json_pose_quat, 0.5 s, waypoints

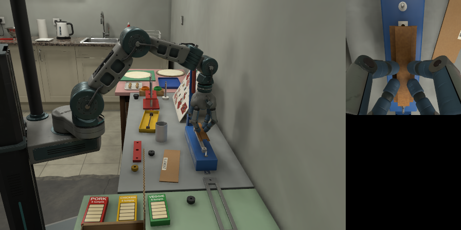R 548 -236 128, 0 0 -100, -40 92 0, 25, tips 0 -22 157, 22 0 158, 0 22 158, -22 0 158. Base. Camera -41 -1092 608, 43 82 -39, 89 -45 3
{"arm": {"position": [0.548, -0.236, 0.128], "rotation": [0.000, -0.206, 0.979, 0.000], "gripper": 0.025, "thumb": [0.000, -0.022, 0.157], "index": [0.022, 0.000, 0.158], "middle": [0.000, 0.022, 0.158], "ring": [-0.022, 0.000, 0.158]}, "base": [0.000, 0.000, 0.000]}

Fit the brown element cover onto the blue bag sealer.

{"arm": {"position": [0.555, -0.218, 0.099], "rotation": [0.000, -0.207, 0.978, 0.002], "gripper": 0.010, "thumb": [0.000, -0.014, 0.154], "index": [0.009, 0.000, 0.152], "middle": [0.000, 0.008, 0.151], "ring": [-0.008, 0.000, 0.151]}}
